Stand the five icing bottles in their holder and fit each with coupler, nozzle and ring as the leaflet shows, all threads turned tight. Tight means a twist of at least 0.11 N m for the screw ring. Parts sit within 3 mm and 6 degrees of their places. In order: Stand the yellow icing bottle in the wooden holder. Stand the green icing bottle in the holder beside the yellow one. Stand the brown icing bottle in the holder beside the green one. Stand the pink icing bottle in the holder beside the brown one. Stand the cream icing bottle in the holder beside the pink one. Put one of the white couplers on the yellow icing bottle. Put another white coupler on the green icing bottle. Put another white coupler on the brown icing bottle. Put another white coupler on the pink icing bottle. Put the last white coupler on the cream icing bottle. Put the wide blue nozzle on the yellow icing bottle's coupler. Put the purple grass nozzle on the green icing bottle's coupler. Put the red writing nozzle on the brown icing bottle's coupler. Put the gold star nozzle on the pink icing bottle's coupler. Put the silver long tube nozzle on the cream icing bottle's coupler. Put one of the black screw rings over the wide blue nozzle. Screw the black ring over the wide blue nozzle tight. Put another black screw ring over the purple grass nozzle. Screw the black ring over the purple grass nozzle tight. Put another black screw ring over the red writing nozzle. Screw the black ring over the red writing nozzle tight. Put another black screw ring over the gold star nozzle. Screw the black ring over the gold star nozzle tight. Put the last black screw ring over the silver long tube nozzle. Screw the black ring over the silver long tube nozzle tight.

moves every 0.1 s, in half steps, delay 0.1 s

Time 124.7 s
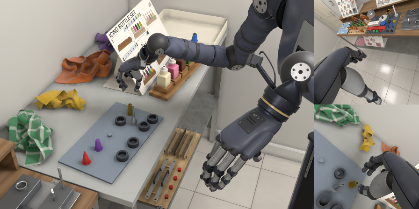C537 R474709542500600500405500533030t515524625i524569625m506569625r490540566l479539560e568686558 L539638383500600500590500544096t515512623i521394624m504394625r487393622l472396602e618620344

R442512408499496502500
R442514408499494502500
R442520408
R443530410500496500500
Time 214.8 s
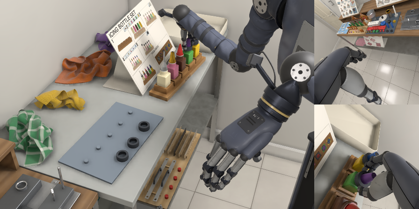C537 R536714637500600500550500587036t515520625i524571626m506571625r490543556l478542551e580686561 L539638383500600500590500544096t515512623i521394624m504394625r487393622l472396602e618620344

R500496500t500498500i500503500m500503500
R500496500500482500500t500497500i500504500m500504500
R501496498500442500500t500496500i500506500m500505500r500499501l500499501e568502504
R501498498500408500500r500499502
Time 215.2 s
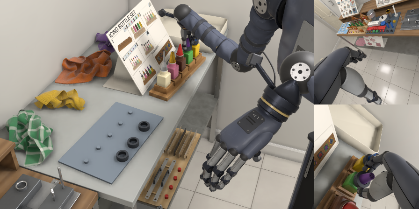C537 R535714637500600500532500595044t515517625i524575626m506575625r490543556l478542551e586687561 L539638383500600500590500544096t515512623i521394624m504394625r487393622l472396602e618620344

R503498499500394500500t500499500r500498506l501498505
R504500500499390502500r500499504l501499504
R502500501499390502500r500498507l501499506
R499500502501392503500i500499500r500499505
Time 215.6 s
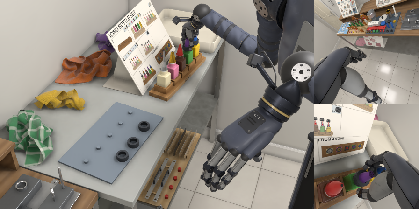C537 R536714637501600500454501589047t515516625i524578626m506577625r490541561l479540556e608681567 L539637383500600500590500544096t515512623i521394624m504394625r487393622l472396602e618620344

R499500502501392503500l500499504
R501498503499392502500r500500502l500500502
R501498503499394502500l500500501e513434567
R499498502499396502500
